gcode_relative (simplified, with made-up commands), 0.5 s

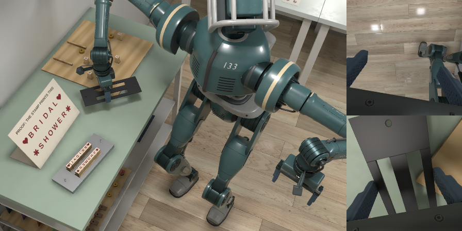R 263 -402 88, -2 -1 -100, -50 -86 2, 87. L 296 433 302, 0 0 -100, 0 -100 0, 110. Base. Camera 1044 499 1456, -50 -35 -79, -63 78 5

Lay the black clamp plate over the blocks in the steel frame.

T1 G91 G1 X71.4 Y45.9 Z0.3 A-0.1 B-0.4 C11.8 S77.6
